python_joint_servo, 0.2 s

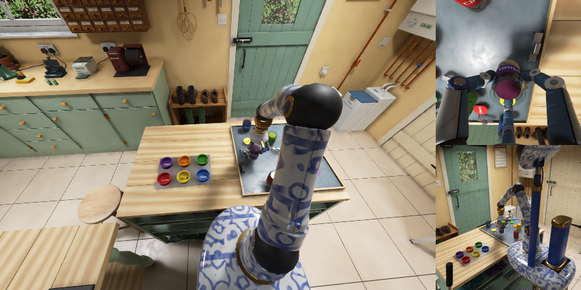R joints 18 29 9 106 -7 44 -65, 504 -89 104, 1 -1 -100, 50 87 -1, 50, tips 0 -32 146, 28 16 146, -29 17 146. Torso joints 582. Base. Head -4 50. Camera 17 145 742, 64 -5 -77, -8 -100 0
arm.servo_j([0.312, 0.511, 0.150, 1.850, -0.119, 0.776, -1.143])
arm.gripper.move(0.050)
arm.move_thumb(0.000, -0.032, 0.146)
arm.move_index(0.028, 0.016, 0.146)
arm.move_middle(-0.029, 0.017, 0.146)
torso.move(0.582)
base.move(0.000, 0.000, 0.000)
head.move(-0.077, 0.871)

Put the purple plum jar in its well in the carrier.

arm.servo_j([0.216, 0.477, 0.168, 1.868, -0.124, 0.794, -1.045])
arm.gripper.move(0.035)
arm.move_thumb(0.000, -0.017, 0.141)
arm.move_index(0.007, 0.004, 0.138)
arm.move_middle(-0.008, 0.005, 0.138)
